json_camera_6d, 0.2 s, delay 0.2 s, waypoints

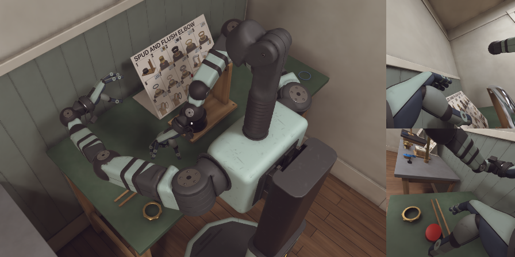R -96 98 1284, 1 89 45, -99 -5 12, 81, tips 12 -8 104, 20 85 106, 5 87 106, -8 34 56. L -265 -144 1319, 84 -7 54, -4 98 19, 76, tips 13 5 104, 18 -84 106, 3 -83 105, -10 -83 102. Base. Camera 2013, 0 -62 -79
{"right": {"position": [-0.096, 0.098, 1.284], "rotation": [-0.125, 0.451, -0.884, -0.992, -0.046, 0.117], "gripper": 0.081, "thumb": [0.012, -0.008, 0.104], "index": [0.020, 0.085, 0.106], "middle": [0.005, 0.087, 0.106], "ring": [-0.008, 0.034, 0.056]}, "left": {"position": [-0.265, -0.144, 1.319], "rotation": [0.546, 0.185, -0.817, -0.043, 0.980, 0.193], "gripper": 0.076, "thumb": [0.013, 0.005, 0.104], "index": [0.018, -0.084, 0.106], "middle": [0.003, -0.083, 0.105], "ring": [-0.010, -0.083, 0.102]}, "base": [0.000, 0.000, 0.000]}

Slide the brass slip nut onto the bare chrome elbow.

{"right": {"position": [-0.136, 0.234, 1.279], "rotation": [0.138, 0.302, -0.943, -0.984, 0.152, -0.095], "gripper": 0.080, "thumb": [0.012, -0.008, 0.105], "index": [0.020, 0.087, 0.106], "middle": [0.005, 0.087, 0.105], "ring": [-0.008, 0.034, 0.056]}, "left": {"position": [-0.264, -0.144, 1.319], "rotation": [0.546, 0.185, -0.817, -0.043, 0.980, 0.193], "gripper": 0.076, "thumb": [0.013, 0.005, 0.104], "index": [0.018, -0.083, 0.105], "middle": [0.003, -0.083, 0.105], "ring": [-0.010, -0.083, 0.102]}, "base": [0.000, 0.000, 0.000]}
